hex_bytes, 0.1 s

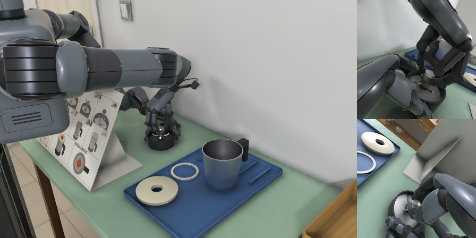R -81 552 1019, 1 100 -1, -80 1 -60, 19, tips 17 31 123, 25 66 125, 6 66 124, -13 42 57. L -82 594 1036, 2 55 -83, -99 10 4, 93, tips 16 10 123, 29 -103 125, 6 -96 126, -14 -43 56. Base. Camera 618, -2 45 89, 100 4 0

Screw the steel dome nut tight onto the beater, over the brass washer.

8057FF80880C7FFAA9F548008008008008008008008008008008008008008008008008008002FF800800800800800800800800800800800800800800800
